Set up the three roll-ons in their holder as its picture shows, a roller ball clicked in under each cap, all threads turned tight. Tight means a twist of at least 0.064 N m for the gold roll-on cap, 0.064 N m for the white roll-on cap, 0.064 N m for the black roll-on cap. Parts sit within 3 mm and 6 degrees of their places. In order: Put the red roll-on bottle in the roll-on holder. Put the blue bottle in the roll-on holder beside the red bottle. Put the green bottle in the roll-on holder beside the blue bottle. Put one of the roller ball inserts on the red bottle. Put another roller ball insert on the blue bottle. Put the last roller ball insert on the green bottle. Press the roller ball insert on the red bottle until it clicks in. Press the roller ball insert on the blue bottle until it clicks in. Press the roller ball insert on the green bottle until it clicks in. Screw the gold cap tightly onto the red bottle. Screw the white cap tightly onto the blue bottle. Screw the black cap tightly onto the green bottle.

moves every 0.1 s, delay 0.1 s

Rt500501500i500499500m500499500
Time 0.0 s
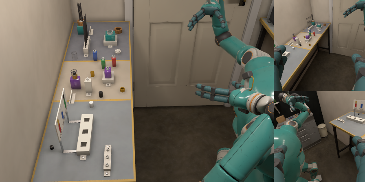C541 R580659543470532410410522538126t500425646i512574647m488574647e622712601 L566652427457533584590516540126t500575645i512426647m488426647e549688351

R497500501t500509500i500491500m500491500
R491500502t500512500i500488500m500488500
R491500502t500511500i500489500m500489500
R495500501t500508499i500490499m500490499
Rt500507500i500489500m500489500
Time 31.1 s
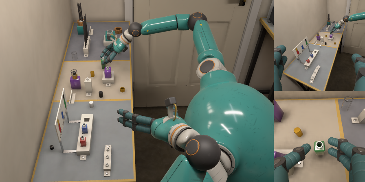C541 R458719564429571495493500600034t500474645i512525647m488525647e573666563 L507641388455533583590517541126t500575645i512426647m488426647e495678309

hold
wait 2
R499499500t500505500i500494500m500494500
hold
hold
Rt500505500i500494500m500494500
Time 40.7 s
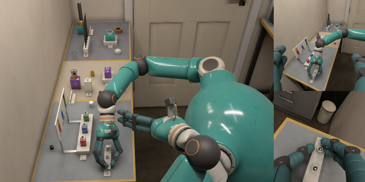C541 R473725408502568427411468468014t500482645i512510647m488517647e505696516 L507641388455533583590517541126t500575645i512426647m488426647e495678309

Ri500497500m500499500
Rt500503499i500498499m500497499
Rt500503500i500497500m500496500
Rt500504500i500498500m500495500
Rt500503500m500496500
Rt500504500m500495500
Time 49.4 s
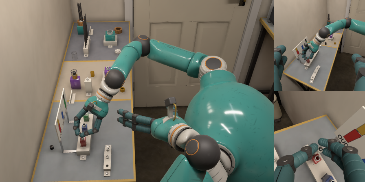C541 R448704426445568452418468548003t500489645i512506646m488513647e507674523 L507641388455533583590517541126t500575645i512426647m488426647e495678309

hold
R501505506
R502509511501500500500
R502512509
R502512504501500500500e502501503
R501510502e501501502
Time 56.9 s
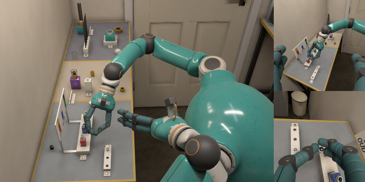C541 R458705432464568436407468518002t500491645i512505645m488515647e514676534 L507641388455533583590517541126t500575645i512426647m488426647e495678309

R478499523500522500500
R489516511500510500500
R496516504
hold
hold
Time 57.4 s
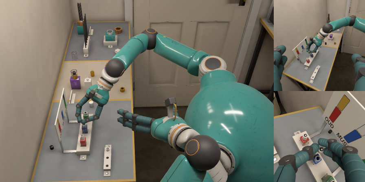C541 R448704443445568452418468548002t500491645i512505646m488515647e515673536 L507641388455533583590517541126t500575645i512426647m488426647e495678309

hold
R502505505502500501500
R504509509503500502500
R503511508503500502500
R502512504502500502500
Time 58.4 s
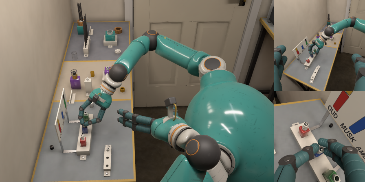C541 R449711446443568455419463547002t500491645i512505646m488515647e517676538 L507641388455533583590517541126t500575645i512426647m488426647e495678309

hold
R500501500t500501499m500498499
R500502500t500501500m500499500
R500502499t500498500i500502500m500502500
Rt500497500i500503500m500503500
Rt500496500i500505500m500504500
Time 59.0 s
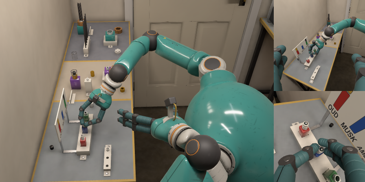C541 R449711446443568455419463547003t500491646i512506645m488516647e517676538 L507641388455533583590517541126t500575645i512426647m488426647e495678309

Rt500491500i500510501m500507500
Ri500509501m500503500
Ri500508501m500500499
R500498500m500497499
R503487498500498500500
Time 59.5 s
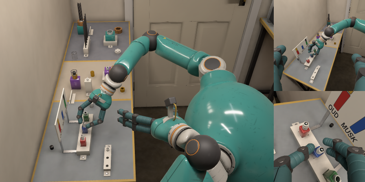C541 R449711446443568455419463547020t500481645i512516646m488520647e517676538 L507641388455533583590517541126t500575645i512426647m488426647e495678309

R508477494500493500500m500498500
R520478484499481499500
R531485474499470498500
R537494468498465498500
R537505467498463498500
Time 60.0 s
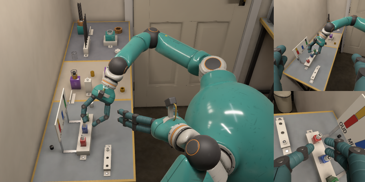C541 R458703438458569441410465524020t500481645i512518647m488518646e517673538 L507641388455533583590517541126t500575645i512426647m488426647e495678309

R531522473499464497500
R522534480499467498500
R512536489499479499500
R505530496500491500500e498517495
R501517500
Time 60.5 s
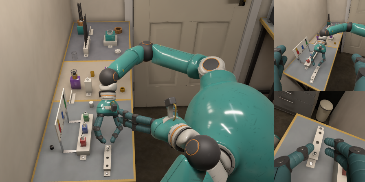C541 R473715425500568427410468470020t500481645i512518647m488518646e511687531 L507641388455533583590517541126t500575645i512426647m488426647e495678309

hold
R500500500500500500500
hold
R500501500
R499506500
R498512501
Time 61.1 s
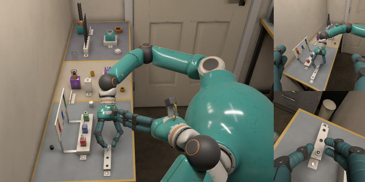C541 R473719425502568427411468468020t500481645i512518647m488518646e512689530 L507641388455533583590517541126t500575645i512426647m488426647e495678309

R498513501
R499512500
R500507500
hold
hold
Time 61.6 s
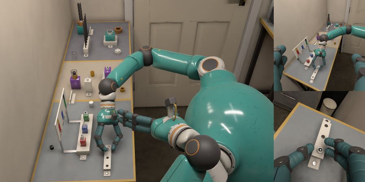C541 R473725425502568427411468468020t500481645i512518647m488518646e512692530 L507641388455533583590517541126t500575645i512426647m488426647e495678309

R501502500
R501504500
R500503500
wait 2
R499499500t500504500i500496500m500496500
R499498500t500505500i500495500m500495500
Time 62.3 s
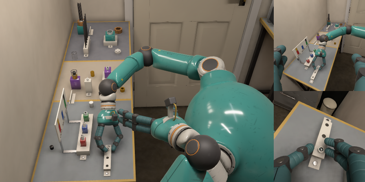C541 R473726425502568427411468468020t500481645i512518647m488518646e512693530 L507641388455533583590517541126t500575645i512426647m488426647e495678309

Rt500505500i500495500
Rt500499500i500495500m500495500
Ri500495500m500499500
Ri500495500
Ri500495500m500501500
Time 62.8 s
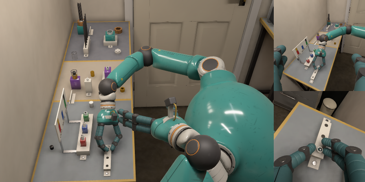C541 R472725425501568427411468468012t500484646i512512647m488514647e512692530 L507641388455533583590517541126t500575645i512426647m488426647e495678309

Ri500495500
Rt500502499i500499499m500498499
Rt500504499i500499499m500496499
hold
R500500500
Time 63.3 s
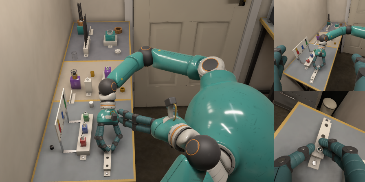C541 R472725425501568427411468468009t500484645i512507646m488514647e512692530 L507641388455533583590517541126t500575645i512426647m488426647e495678309

R500499500
hold
hold
hold
hold
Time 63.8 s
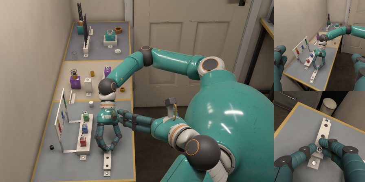C541 R472725425501568427411468468007t500486645i512507646m488512647e512692530 L507641388455533583590517541126t500575645i512426647m488426647e495678309

R500499500
hold
Rt500501500i500499500m500497499
hold
hold
Ri500499500
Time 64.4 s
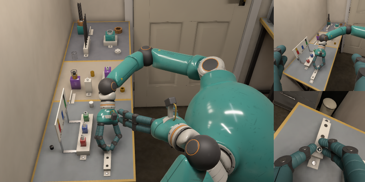C541 R472725425501568427411468468006t500486645i512506646m488512646e512692530 L507641388455533583590517541126t500575645i512426647m488426647e495678309

R500499500t500502500
hold
Ri500499500
Rt500502499m500497499
hold
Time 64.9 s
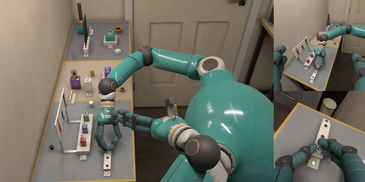C541 R472724425502568427411468468004t500487645i512505646m488511646e512692530 L507641388455533583590517541126t500575645i512426647m488426647e495678309

hold
R500499500i500499500
hold
R500498500
R500497500
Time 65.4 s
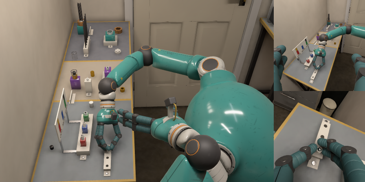C541 R472724425502568427411468468004t500487645i512504646m488511646e512692530 L507641388455533583590517541126t500575645i512426647m488426647e495678309

R500495500
R500493501
R498489503500501500500
R494485507500504500500
R487479517500512500500
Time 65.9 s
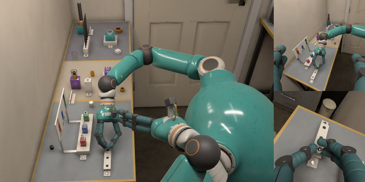C541 R472720426501568427410468469003t500487645i512504646m488511646e512689531 L507641388455533583590517541126t500575645i512426647m488426647e495678309

R481474526500520500500
R477471532500526500500e517472522
R475470535500529500500e518469520
R474471536500530500500e517470516
R473473536500530500500
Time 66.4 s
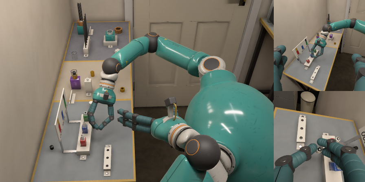C541 R460705442470568434406468510003t500487645i512504646m488511646e521675542 L507640388455533583590517541126t500575645i512426647m488426647e495678309

R473480536500529500500
R474491534500525500500
R483507522500516500500
R493519510
R498516502
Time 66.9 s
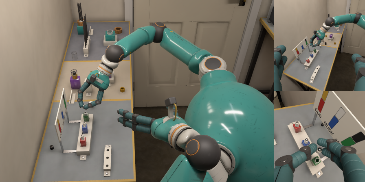C541 R448699458446568451418468547003t500487645i512504646m488511646e525670545 L507641388455533583590517541126t500575645i512426647m488426647e495678309

R500506500
hold
hold
R501505506
R502509511499501500500
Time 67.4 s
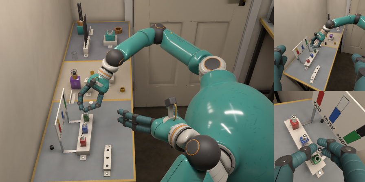C541 R447703459445568451418468548003t500487645i512504646m488511646e525672545 L507641388455533583590517541126t500575645i512426647m488426647e495678309

R502512510
R501512506499500500500
R500511502
R500508500
R500505500
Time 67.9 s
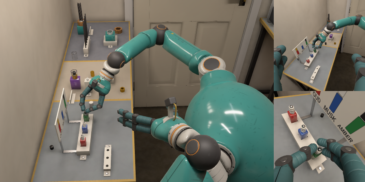C541 R448709463445568451418469549003t500487645i512504646m488511646e528675548 L507641388455533583590517541126t500575645i512426647m488426647e495678309

hold
hold
hold
R500501500t500501500m500498500
R500502500t500500499m500499500
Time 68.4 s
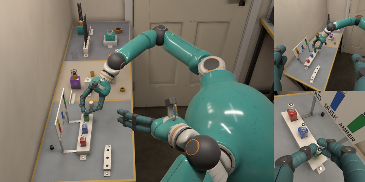C541 R448711463445568451418469549003t500487645i512504646m488511646e528675548 L507641388455533583590517541126t500575645i512426647m488426647e495678309

Rt500498500i500502500m500502500
Rt500497500i500503500m500503500
Rt500496500i500505500m500504499
Rt500495500i500510500m500505500
Rt500497500i500511500
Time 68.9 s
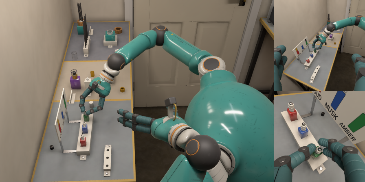C541 R448711463445568451418469549012t500483645i512508646m488515646e528676548 L507641388455533583590517541126t500575645i512426647m488426647e495678309

Rt500498501i500509501
R500498499500501499500i500506501
R501490494502506497500e493489494
R502482488504513495500e485481486
R502482483506523492500e474475473
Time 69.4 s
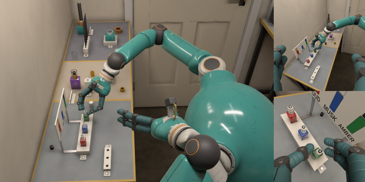C541 R448708461444570456421470553019t500481646i512517647m488517646e527674547 L507641388455533583590517541126t500575645i512426647m488426647e495678309

R502486480507533488500
R502490479506538485500
R501490480505539484500
R501491480502539483500
R502492480500539484500
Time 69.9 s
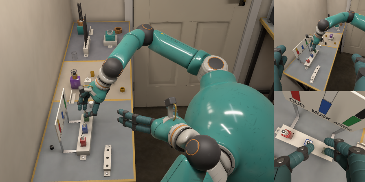C541 R449702451450587498461480590020t500481646i512518647m488517646e509660524 L507641388455533583589517541126t500575645i512426647m488426647e495678308

R502493481497539484500
R501493481495539485500
R501493481492539486500
R501495482490538487500
R501498482489538489500
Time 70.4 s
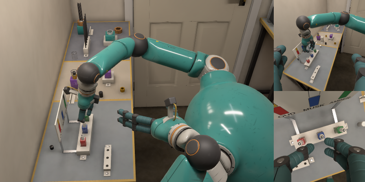C541 R451698440488599512535493594020t500481646i512518647m488517646e500656493 L507641388455533583589517541126t500575645i512426647m488426647e495678308

R501502482489536491500
R501511486491526495500
R501520492494514498500
R501515497
R500505500499501500500
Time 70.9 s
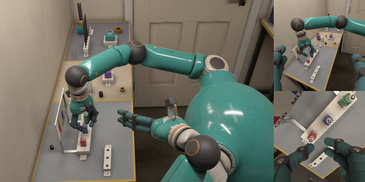C541 R452704434500600500568500573020t500481646i512518647m488517646e498660489 L507641388455533583590517541126t500575645i512426647m488426647e495678308

R500500500500500500500
hold
R499501500
R498506500
R498512500
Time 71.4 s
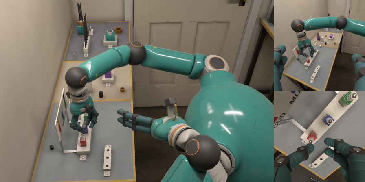C541 R452704433500600500568500573020t500481646i512518647m488517646e498661489 L507641388455533583590517541126t500575645i512426647m488426647e495678309

R499513500
R500511500
R500510500
R500512500
R501515501t500498501
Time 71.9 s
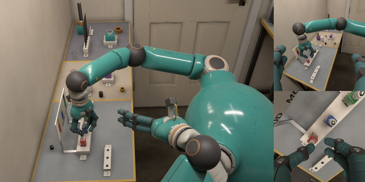C541 R451709433499600499569502573017t500483644i512518647m488517646e498664490 L508640388455533583589517541126t500575645i512426647m488426647e495678309

R501518502
R501518502t500496502
R501515502t500495503
R502507502t500494504
R501498502
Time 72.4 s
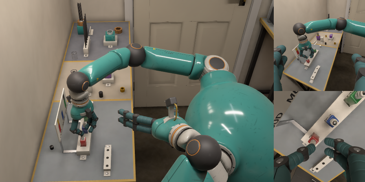C541 R451709433498600498569503573017t500483643i512518647m488517646e498664491 L508641388455533583590517541126t500575645i512426647m488426647e495678309

R501491501t500495504
R500485500t500498502
R500487500t500502499
hold
hold
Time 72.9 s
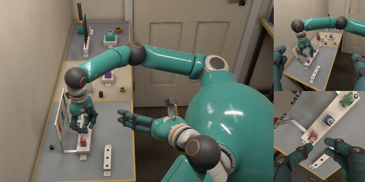C541 R451704433500600500568500573021t500479647i512518647m488517646e498662489 L507640388455533583590517541126t500575645i512426647m488426647e495678308

R500500500
R500500502
R500500515
R499500529
R499502537
R500504536
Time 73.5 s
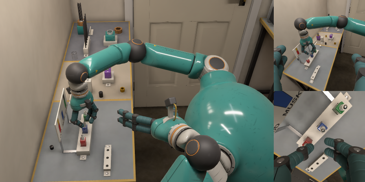C541 R451704442500600500568500573020t500481646i512518647m488517646e499662495 L507641388455533583590517541126t500575645i512426647m488426647e495678308

R500509522
R500513508
R500513501
R500512500
R500515500
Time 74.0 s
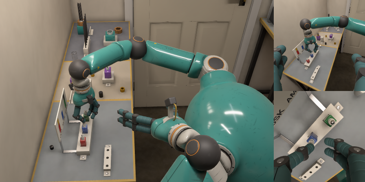C541 R451708450499600500568501573019t500481645i512518647m488517646e500664504 L507640388455533583590517541126t500575645i512426647m488426647e495678309

R501517501
R501518501
R502516502
R502508502t500496503
R502498502t500496504
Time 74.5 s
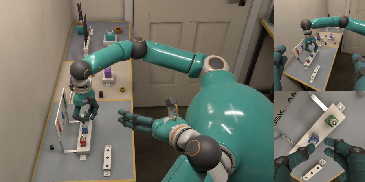C541 R450709450498600498569503573018t500483643i512518647m488517646e500665505 L508641388455533583589517541126t500575645i512426647m488426647e495678309

R501491501t500496503
R500485500t500498502
R500488499t500501499
hold
R500499500
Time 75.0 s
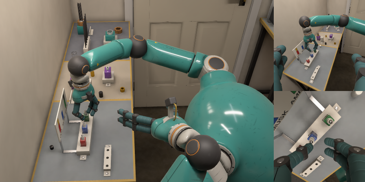C541 R451704450500600500568500573021t500479646i512518647m488517646e500662503 L507640388455533583590517541126t500575645i512426647m488426647e495678308

hold
R500500500
hold
R500500508
R499500522e505497516
R499501534
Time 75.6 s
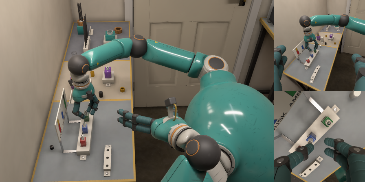C541 R451704452500600500568500573020t500480646i512518647m488517646e500662504 L507641388455533583590517541126t500575645i512426647m488426647e495678308

R499503538
R499507530
R499511515
R500513504
R500513500
